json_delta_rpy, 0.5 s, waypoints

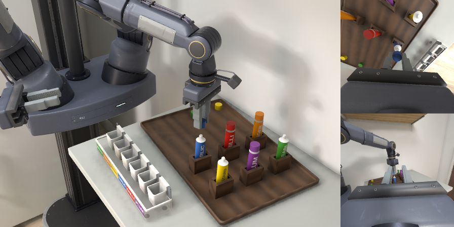R 418 -213 317, 42 90 15, 91 -42 0, 26. L 521 133 173, 0 0 -100, 34 -94 0, 25. Base. Camera 1215 -418 782, -70 45 -55, 55 83 -2

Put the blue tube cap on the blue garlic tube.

{"right": {"position": {"x": 0.0, "y": -0.1, "z": 0.0}}, "left": {"position": {"x": 1.8, "y": -0.1, "z": -30.2}, "grip": 0.19}, "base": {"forward": 0.0, "left": 0.2, "turn_left": 0.0}}
